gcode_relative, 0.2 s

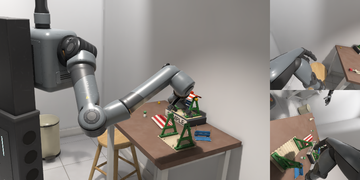R 362 -541 174, 56 -26 -79, 43 90 1, 53, tips 17 -2 124, 28 92 125, 6 44 75, -13 40 67. L 473 273 174, 3 -64 -77, -100 -7 2, 52, tips 17 2 124, 27 -88 125, 6 -44 75, -13 -40 67. Base. Camera -624 -963 579, 79 55 -29, 58 -81 5

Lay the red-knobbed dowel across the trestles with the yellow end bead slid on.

T1 G91 G1 X33.5 Y26.8 Z9.2 A-4.6 B3.7 C-2.3 S39.9
T1 M100 (thumb) 0.1 8.0 -7.1
T1 M100 (index) -0.7 -8.8 -10.1
T2 G91 G1 X7.8 Y-38.4 Z-14.5 A0.1 B1.4 C-1.8 S37.1
T2 M100 (thumb) 0.1 -8.5 0.3
T2 M100 (index) -1.0 8.3 0.5
